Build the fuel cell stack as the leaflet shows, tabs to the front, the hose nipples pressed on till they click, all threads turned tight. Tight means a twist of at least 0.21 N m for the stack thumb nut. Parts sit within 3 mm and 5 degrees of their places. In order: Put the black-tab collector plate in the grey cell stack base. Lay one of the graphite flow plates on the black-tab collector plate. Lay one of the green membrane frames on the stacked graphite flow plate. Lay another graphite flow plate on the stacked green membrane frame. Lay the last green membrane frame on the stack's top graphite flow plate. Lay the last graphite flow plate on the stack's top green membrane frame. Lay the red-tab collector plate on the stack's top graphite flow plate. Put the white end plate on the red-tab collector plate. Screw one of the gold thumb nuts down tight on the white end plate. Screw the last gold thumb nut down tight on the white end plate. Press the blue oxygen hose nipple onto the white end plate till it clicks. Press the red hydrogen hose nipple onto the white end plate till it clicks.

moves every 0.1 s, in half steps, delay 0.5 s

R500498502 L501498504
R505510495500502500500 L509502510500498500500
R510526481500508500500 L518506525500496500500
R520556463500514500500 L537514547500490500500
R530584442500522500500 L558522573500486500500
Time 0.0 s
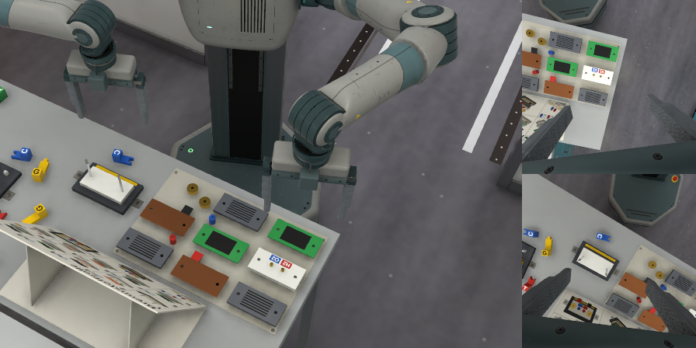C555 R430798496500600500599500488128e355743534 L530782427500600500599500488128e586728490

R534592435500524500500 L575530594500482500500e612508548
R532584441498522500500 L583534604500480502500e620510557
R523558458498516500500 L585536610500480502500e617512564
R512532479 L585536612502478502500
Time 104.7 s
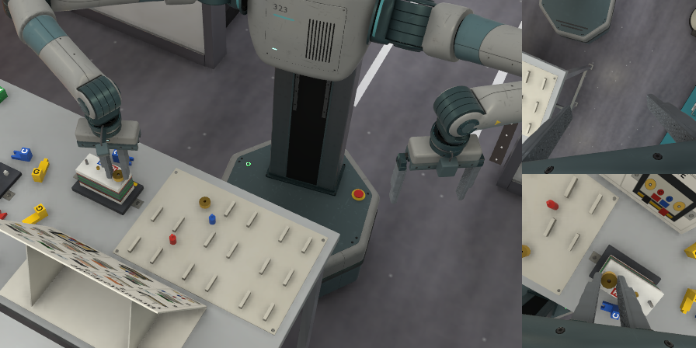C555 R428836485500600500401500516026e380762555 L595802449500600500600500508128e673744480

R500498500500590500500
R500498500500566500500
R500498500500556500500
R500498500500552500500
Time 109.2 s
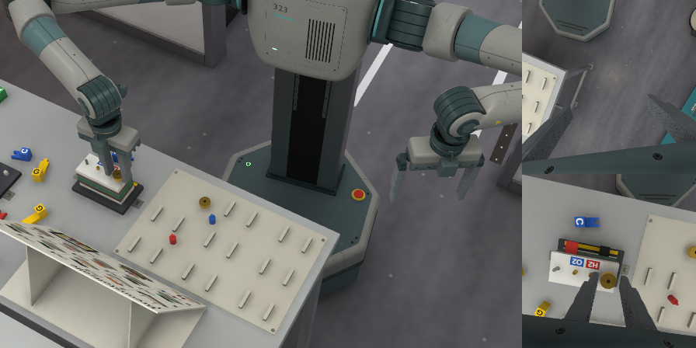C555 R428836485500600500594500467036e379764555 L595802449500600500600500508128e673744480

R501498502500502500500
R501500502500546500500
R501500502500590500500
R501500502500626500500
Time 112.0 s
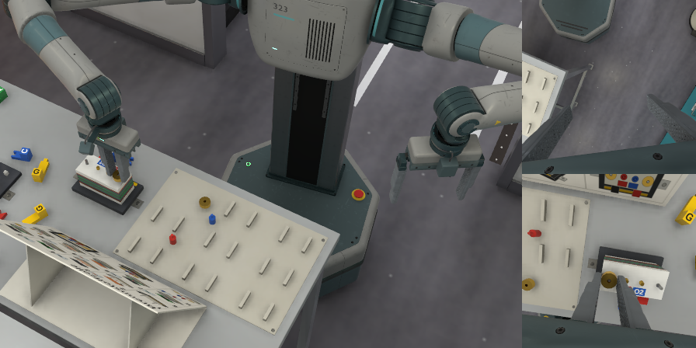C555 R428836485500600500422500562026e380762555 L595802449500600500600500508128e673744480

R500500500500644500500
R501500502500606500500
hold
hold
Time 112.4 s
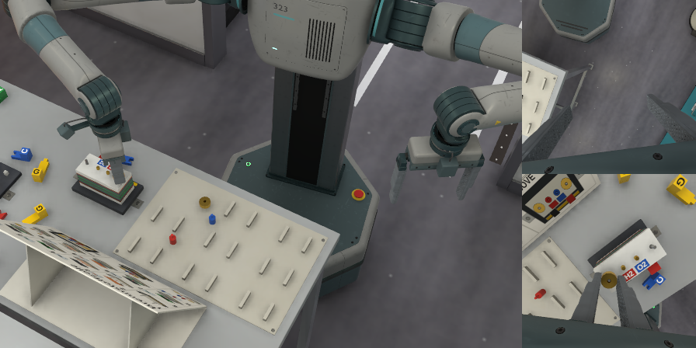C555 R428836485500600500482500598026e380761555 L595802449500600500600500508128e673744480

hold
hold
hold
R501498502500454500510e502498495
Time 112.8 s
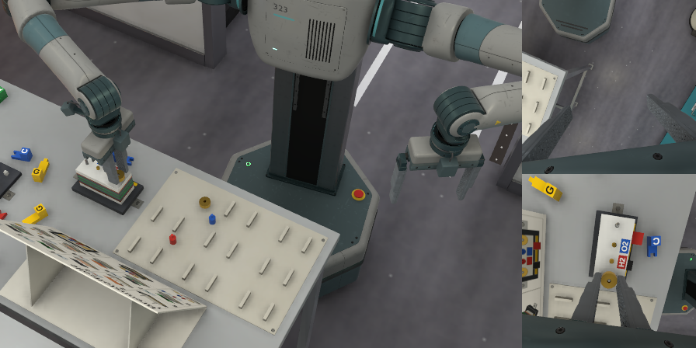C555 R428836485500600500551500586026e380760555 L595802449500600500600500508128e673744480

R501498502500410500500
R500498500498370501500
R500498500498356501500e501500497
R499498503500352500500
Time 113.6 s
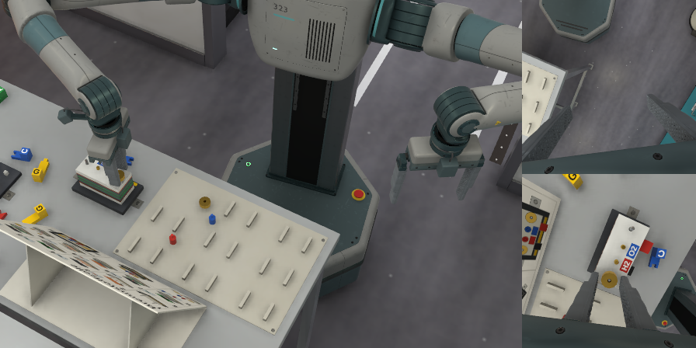C555 R428836485500600500513500599036e380761554 L595802449500600500600500508128e673744480

R501498502500350500500
R501498502500350500500e498502501
R501498502500350500500
R501498502500350500500
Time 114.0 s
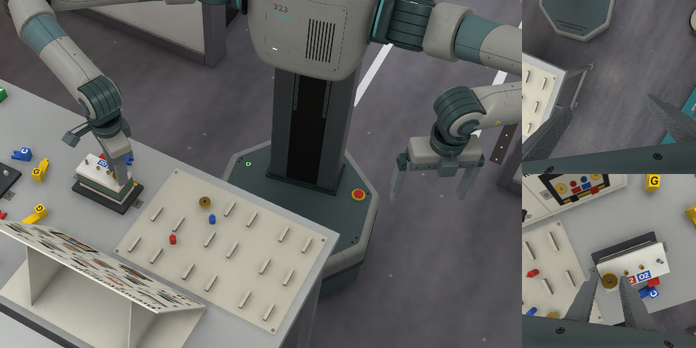C555 R428836485500600500429500570036e380761555 L595802449500600500600500508128e673744480

R501498502500350500500
R501498502500350500500e501502497
R499498503500350500500
R499498503500350500500
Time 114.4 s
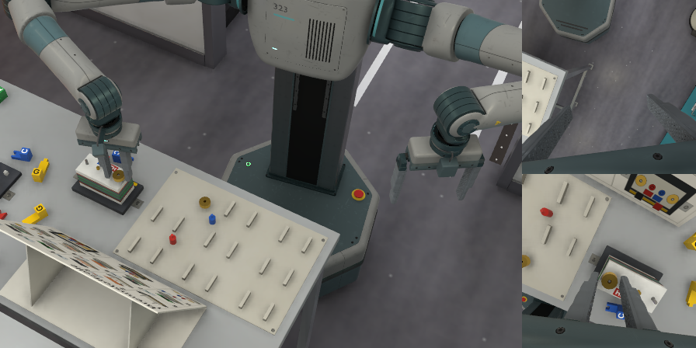C555 R428837485500600500400500507036e380762554 L595802449500600500600500508128e673744480

R501498502500350500500e498504501
R501500502500350500500
R501500502500348500500
R501500502500348500500e502502495
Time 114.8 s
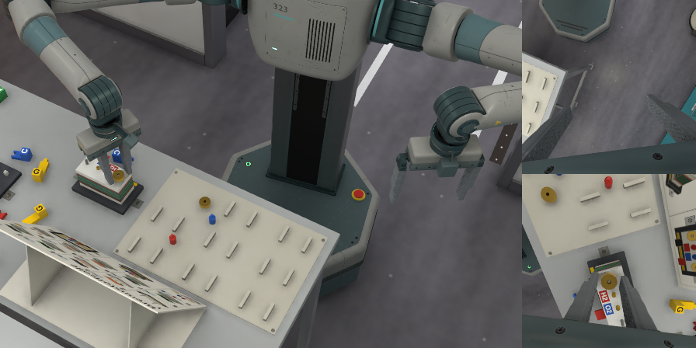C555 R428837485500600500427500432036e380763554 L595802449500600500600500508128e673744480

R499498503500350500500
R499498503500350500500
R501498502500350500500
R501498502500350500500e502500495
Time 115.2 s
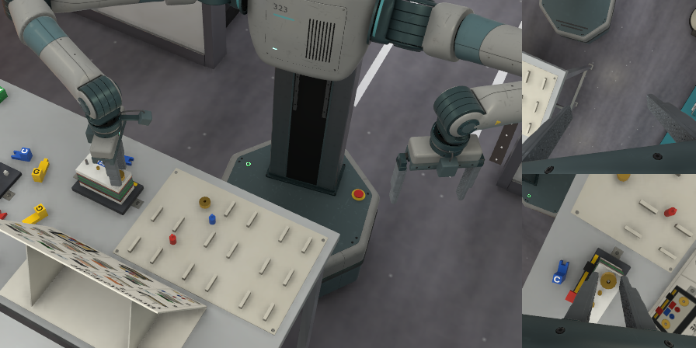C555 R428836485500600500500500400036e379763555 L595802449500600500600500508128e673744480

R501498502501350502500
R501498502500350500500
R501498502500356500500
R501498502500394500500
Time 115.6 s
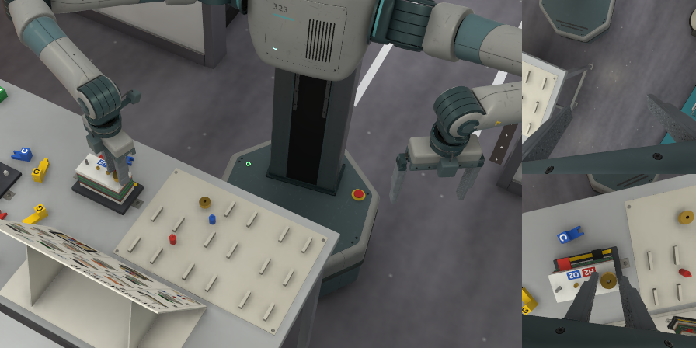C555 R428837485500600500573500432036e379764555 L595802449500600500600500508128e673744480

R499500503498440501479
R501498502498476501500
R501498502500500500500
R501498502500544500500e501492497
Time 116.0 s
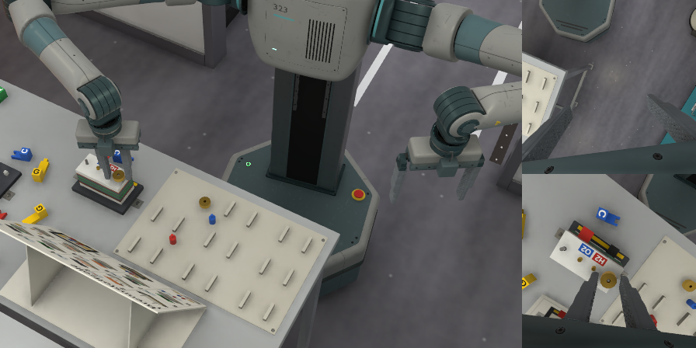C555 R428836485500600500600500507036e379764555 L595802449500600500600500508128e673744480

R501498502500590500500
R501498502500626500500
R501498502500642500500
R502498504500648500500e501498497
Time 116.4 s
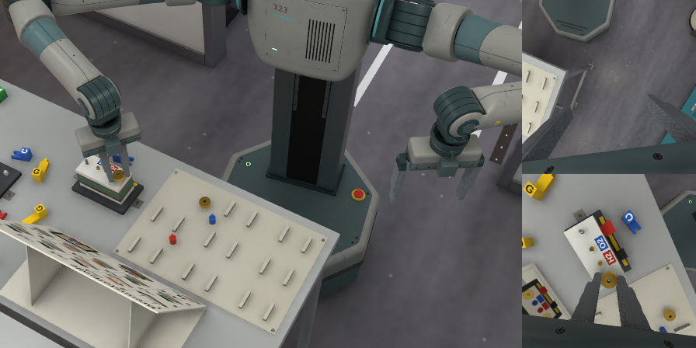C555 R428837485500600500591500542027e379765555 L595802449500600500600500508128e673744480

R502498504500650500500
R502498504500650500500e501494497
R503498503500650500500
R503498503500650500500e501492497
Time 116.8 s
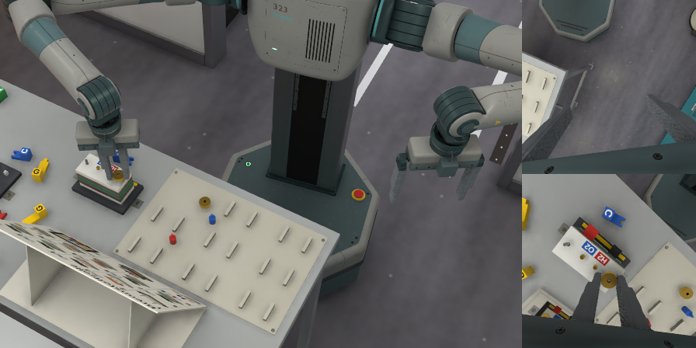C555 R428837485500600500600500498027e379764555 L595802449500600500600500508128e673744480

R503498503500650500500
R503498501500650500500
R503498501500650500500e502496495
R503498501500650500500
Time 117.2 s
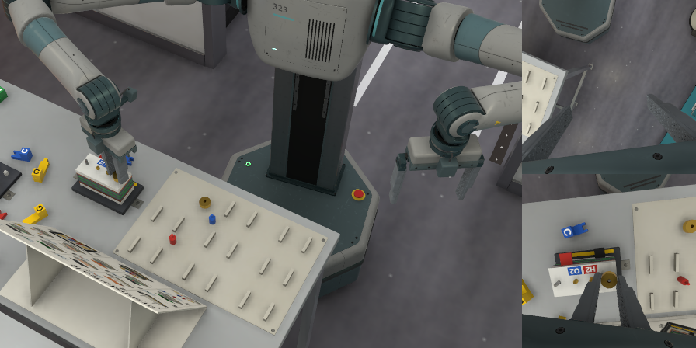C555 R428837485500600500567500426027e379764555 L594802449500600500600500508128e673744480

R503498501499652498500
R503498501499652498500e504494494
R503498501499650498500
R503498501499650498500
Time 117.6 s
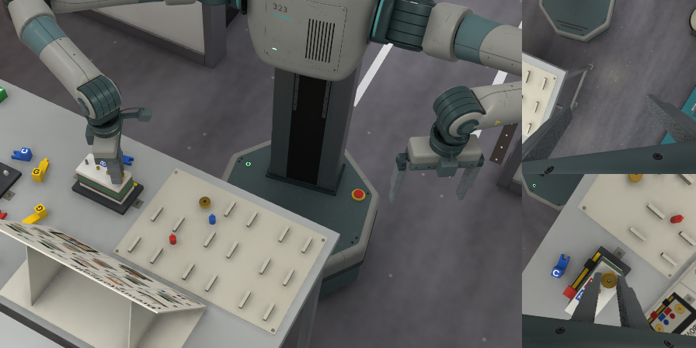C555 R428837485500600500491500400027e379763555 L594802449500600500600500508128e673744480

R502498499499650498500
R502498499499650498500e504492494
R502498499500650500500
R502498499500650500500
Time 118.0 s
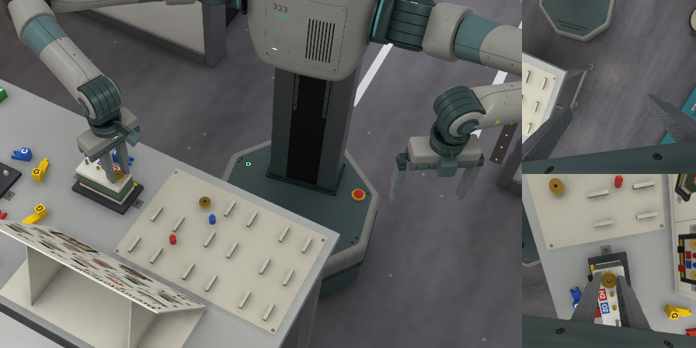C555 R428837485500600500421500439027e380763555 L595802449500600500600500508128e673744480

R502498499500652500500
R502498499498652501500
R500498500498650501500e503492497
R500498500498650501500
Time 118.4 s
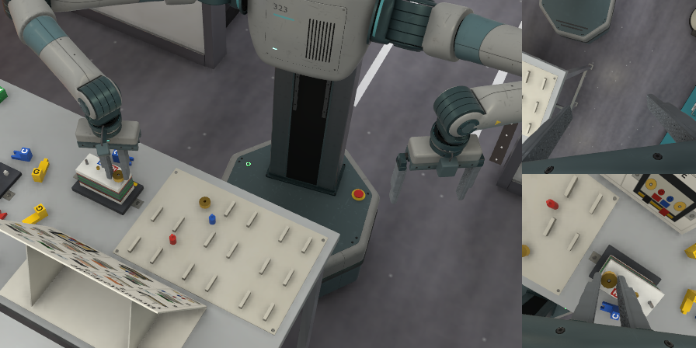C555 R428837485500600500401500516027e380762555 L595802449500600500600500508128e673744480

R500498500500650500500
R500498500500650500500
R500498500500644500500e501496497
R500498500500606500500
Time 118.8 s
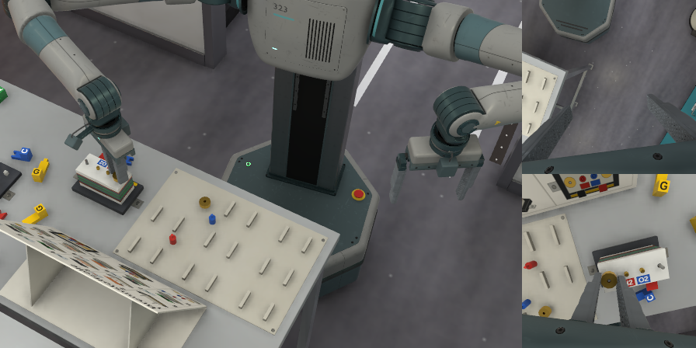C555 R428837485500600500444500583027e380762555 L595802449500600500600500508128e673744480

hold
hold
R501498502
hold
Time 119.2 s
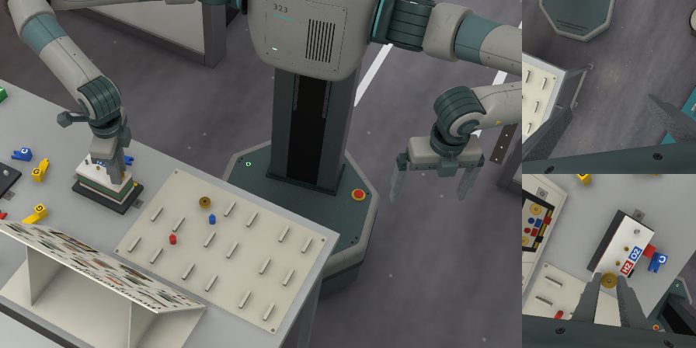C555 R428837485500600500522500597027e380761555 L595802449500600500600500508128e673744480

hold
R501498502500456500510
R501498502500410500509
R501498502500370500500e499502498
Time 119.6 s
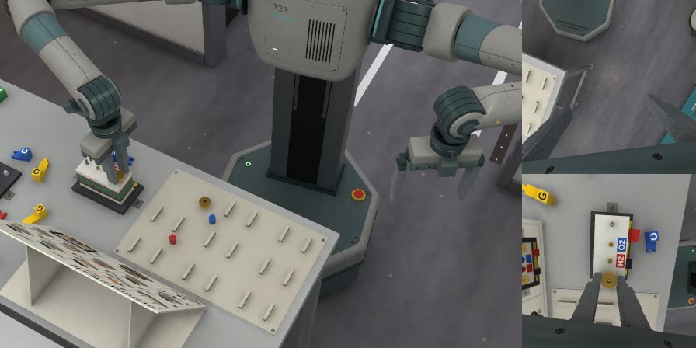C555 R428837485500600500555500583027e380760555 L595802449500600500600500508128e673744480

R499500503498356501500
R499500503498352501500
R499500503500350500500
R501498502500350500500e499504498
R501498502500350500500
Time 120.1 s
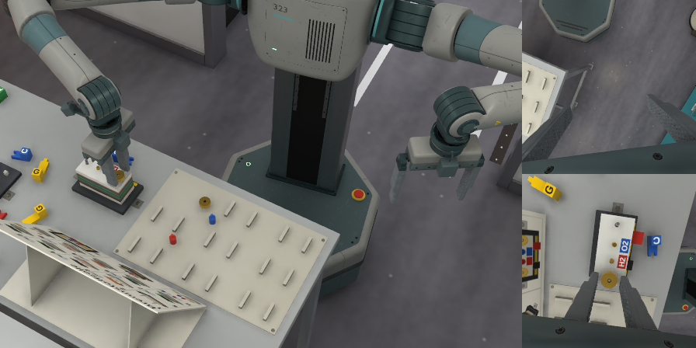C555 R428837485500600500540500592035e380761555 L595802449500600500600500508128e673744480

R501498502500350500500
R501498502500350500500e499504498
R501498502500350500500
R501498502500350500500e502500495
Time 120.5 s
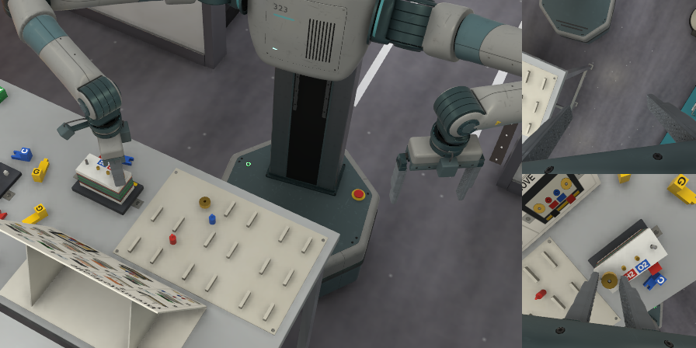C555 R428837485500600500463500593036e380761555 L595802449500600500600500508128e673744480

R501498502500350500500
R501498502500350500500
R501498502499350498500e501504497
R499498503499350498500
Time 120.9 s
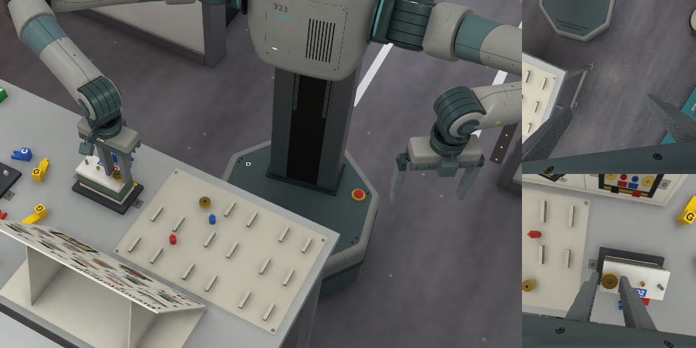C555 R428837485500600500404500527036e380762554 L595802449500600500600500508128e673744480

R499500503500350500500
R499498503500350500500e502502495
R501500502500350500500
R501498502500350500500
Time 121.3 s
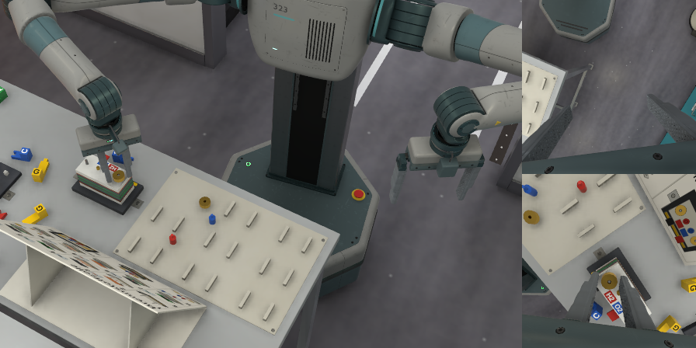C555 R428837485500600500410500457036e380762554 L595802449500600500600500508128e673744480

R501498502500350500500e502502495
R501498502500350500500
R501498502500350500500
R501498502500350500500e502502495
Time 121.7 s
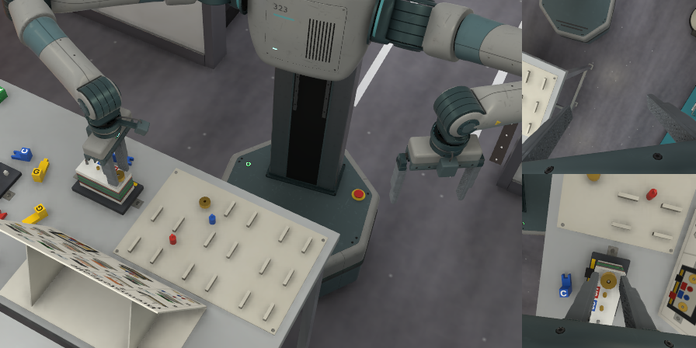C555 R428837485500600500470500405036e380763555 L595802449500600500600500508128e673744480

R499498503500350500500
R499498503500350500500
R501498502500350500500e499504498
R501498502500358500500
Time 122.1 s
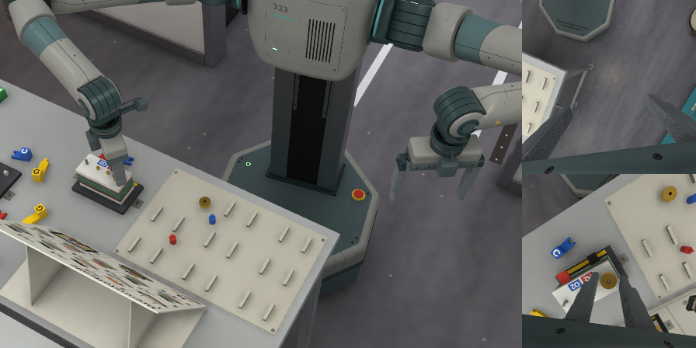C555 R428837485500600500549500413036e380764555 L595802449500600500600500508128e673744480

R501500502500394500500
R501500502500438500480
hold
R501498502498500501500
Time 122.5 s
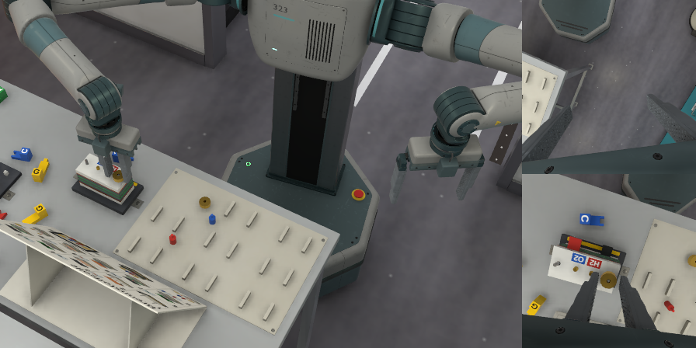C555 R428837485500600500597500477036e379764555 L595802449500600500600500508128e673744480

R501498502500544500500
R501498502500588500500e501496497
R501498502500622500500
R501498502500638500500
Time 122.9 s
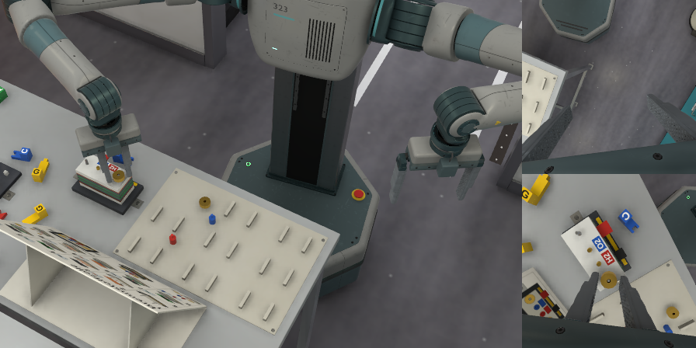C555 R428837485500600500592500539030e379765554 L595802449500600500600500508128e673744480

R501498502500644500500e501496497
R501498502500646500500
R502498504500646500500
R503498503500642500500e501494497
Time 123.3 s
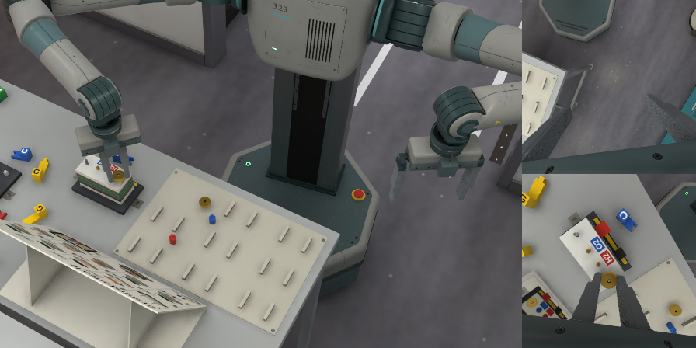C555 R428837485500600500597500525026e379765554 L595802449500600500600500508128e673744480

R501498502500472500500
hold
hold
hold
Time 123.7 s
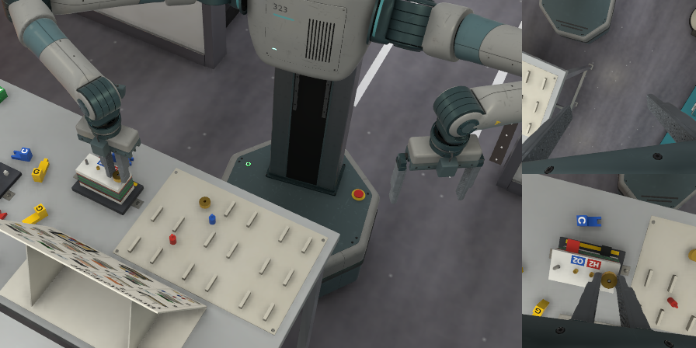C555 R428837485500600500588500452026e379764555 L595802449500600500600500508128e673744480

hold
R500498500500528500500
R500498500500562500500
R500498500500566500500
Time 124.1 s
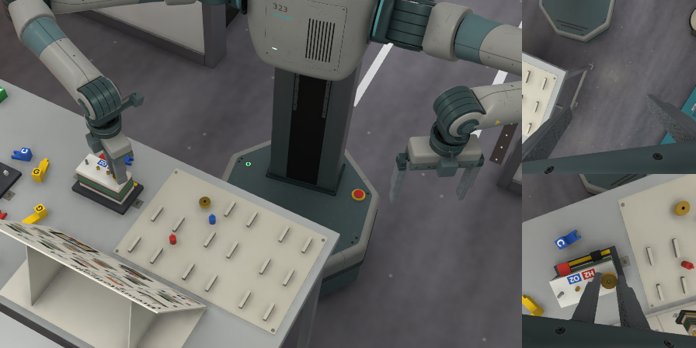C555 R428837485500600500564500423026e379764555 L595802449500600500600500508128e673744480

hold
hold
hold
hold
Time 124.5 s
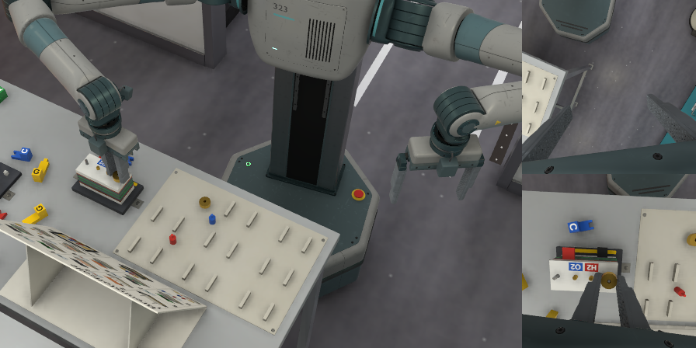C555 R428837485500600500582500443026e379764554 L595802449500600500600500508128e673744480

R500498500498504501500
hold
hold
hold
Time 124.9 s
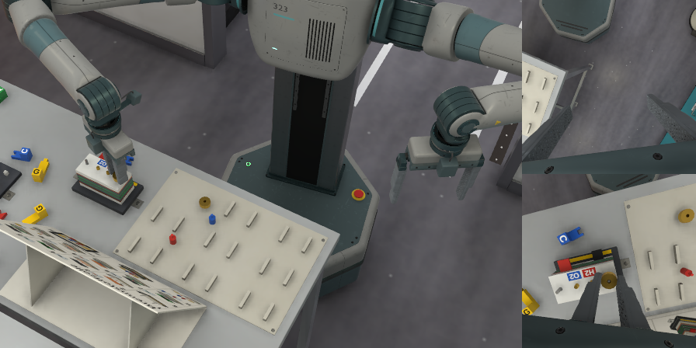C555 R428837485500600501564501423026e379765554 L595802449500600500600500508128e673744480

R500498500498520501500
R500498500498534501500
R500498500500534500500
hold
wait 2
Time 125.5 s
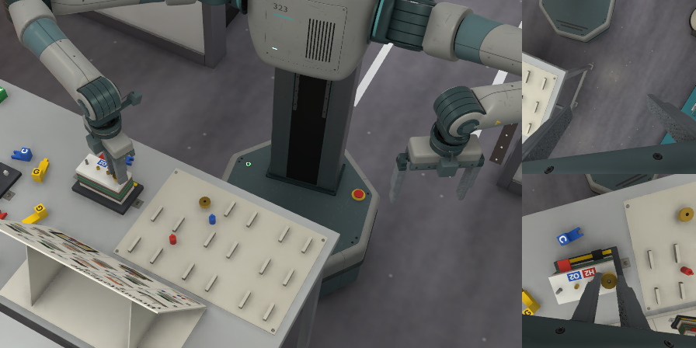C555 R428837485500600501563501423026e379765554 L595802449500600500600500508128e673744480

hold
R500498500498504501510
hold
R501496502
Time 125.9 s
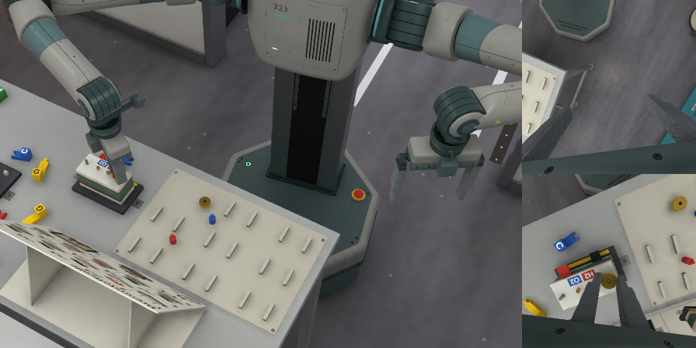C555 R428837485500600501552501415026e379765554 L595802449500600500600500508128e673744480

R505478502
R514460502500500500500e505478491
R541458503500488500500e511474475
R573470502500474500500e520476452
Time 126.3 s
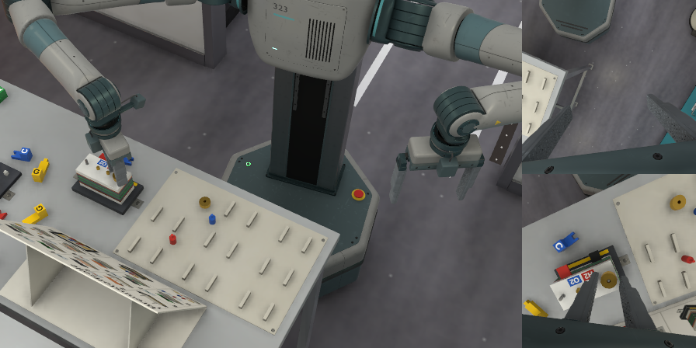C555 R428837485500600500551501414036e379765554 L595802449500600500600500508128e673744480

R607490500500460500500e527488429
R630506496500452500508e539492406
R634520494502450499500e547500395
R629528490502448499500e552504393
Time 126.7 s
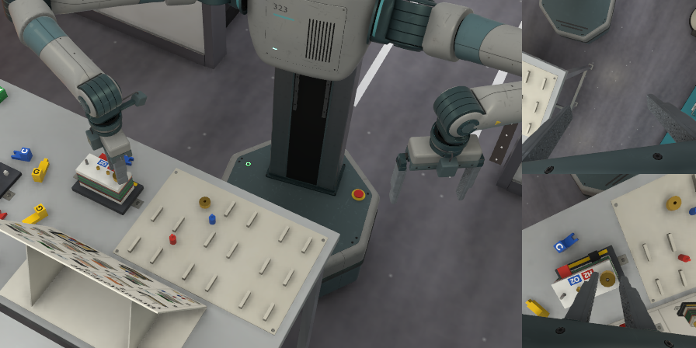C555 R429834485500600500551500414036e380764554 L595802449500600500600500508128e673744480

R624538488501448497500
R622544484499448498500
R613548484499450498500
R599548486499456498500
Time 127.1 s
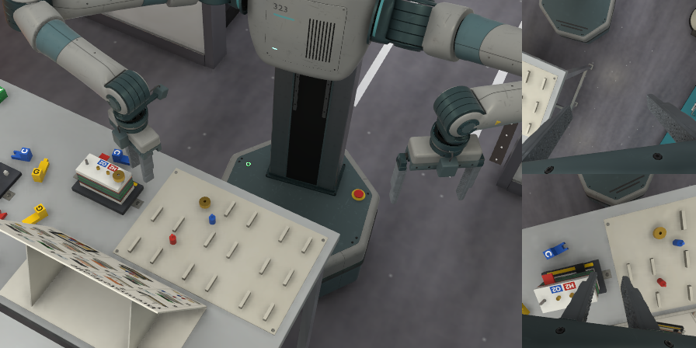C555 R445832484499600500567500426044e383760545 L595802449500600500600500508128e673744480

R572552489499468498500
R546552495
R523540498e517522479
hold
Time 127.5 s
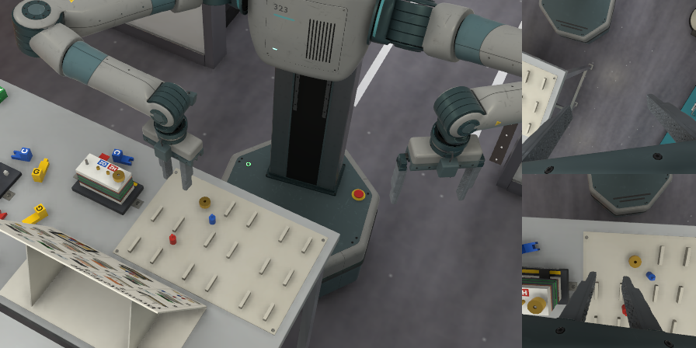C555 R465838482499600500585501448044e392762528 L595802449500600500600500508128e673744480

R501508502
hold
hold
hold
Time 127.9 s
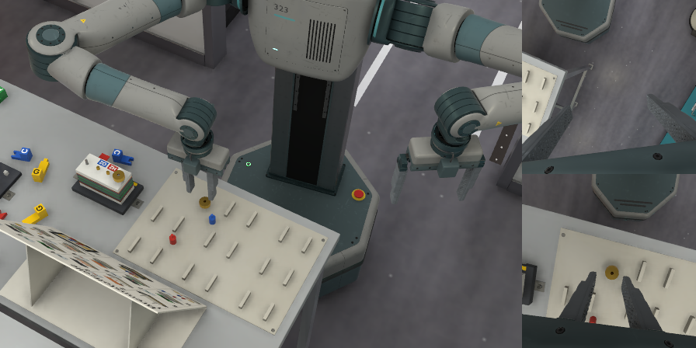C555 R476846480500600501593501463044e400767516 L595802449500600500600500508128e673744480

hold
hold
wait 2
R499514503
R500528504
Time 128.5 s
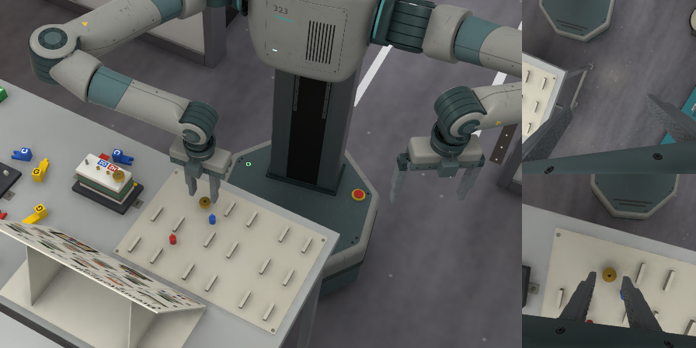C555 R477848480500600500593500463044e401768515 L595802449500600500600500508128e673744481

R500540504
R500542504
R499530503
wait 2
R499500503498500501476
hold
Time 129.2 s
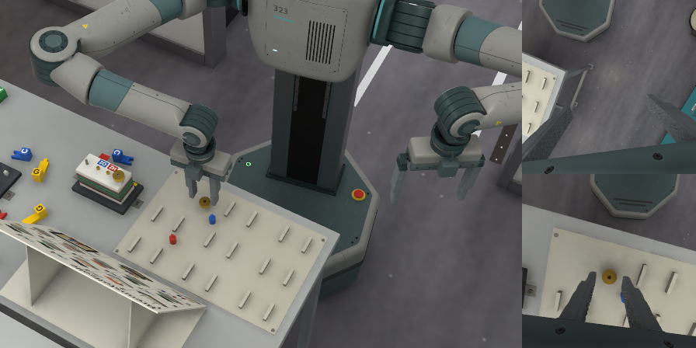C555 R477852480500600500593500463044e401770515 L595802449500600500600500508128e673744481

hold
R499500503500500500500
hold
hold
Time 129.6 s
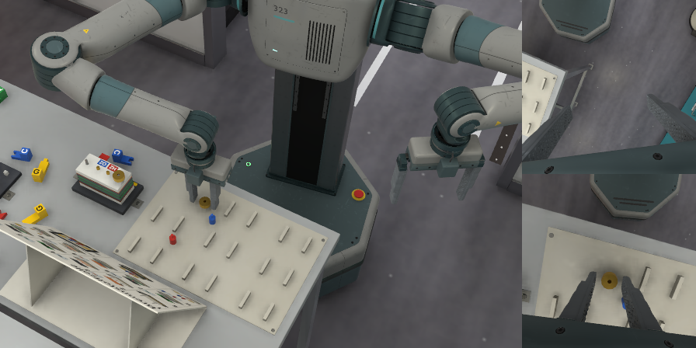C555 R477856480500600500593500463044e401773515 L595802449500600500600500508128e673744481

R499480503
R497458503
R486424504
R470404507500496500500
R438404513500488500500e458442558
R405420519500480500500e440454586
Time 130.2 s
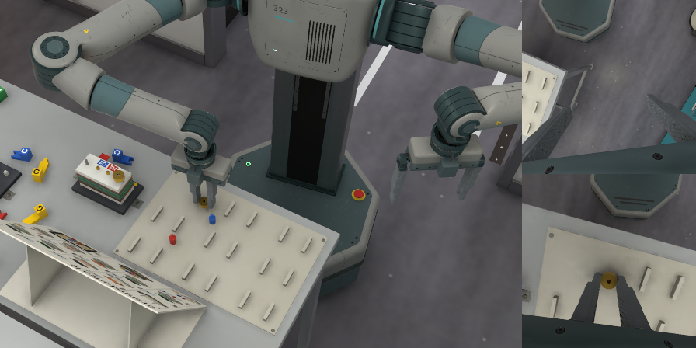C555 R477856480500600500593500463027e401773515 L595802449500600500600500508128e673744481

R379438524500476500500e432470606
R369448526500476500500e431484615
R366454528501474502500e437492614
R365458531501474502500e445494615
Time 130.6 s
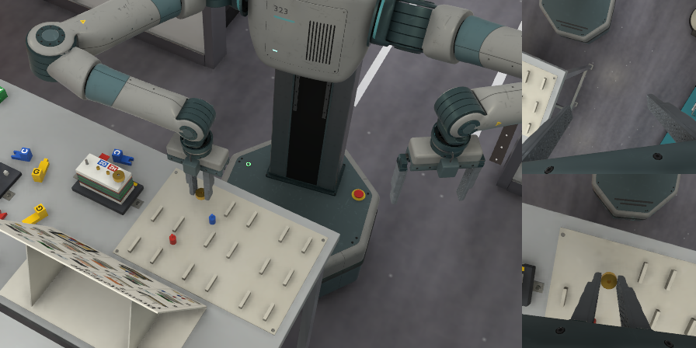C555 R475845480500600500593500464027e400768517 L595802449500600500600500508128e673744481

R364468533501474502500e451502614
R363478536501474502500e454508617
R362488539501474502500e460518615
R362492539500474500500e468520609
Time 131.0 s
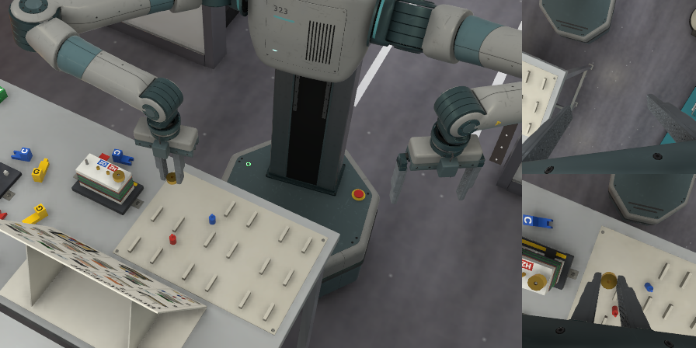C555 R457835483500600500597500476027e390762532 L595802449500600500600500508128e673744481

R362496540501474502500e475516604
R369500540501474502500
R398508531499480503500
R433518522501486502500
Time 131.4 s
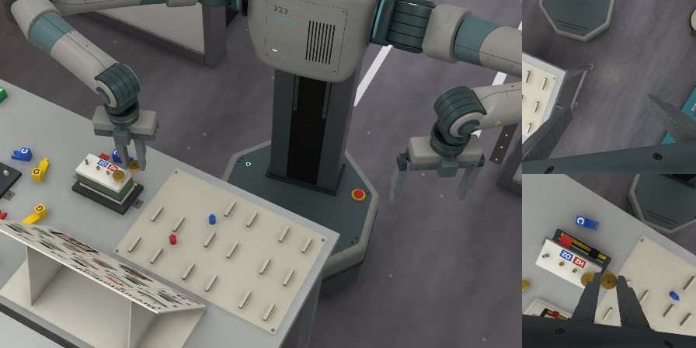C555 R435830488500600500600500490027e381762551 L595802449500600500600500508128e673744481

R466518511
hold
hold
R501498502498500501500
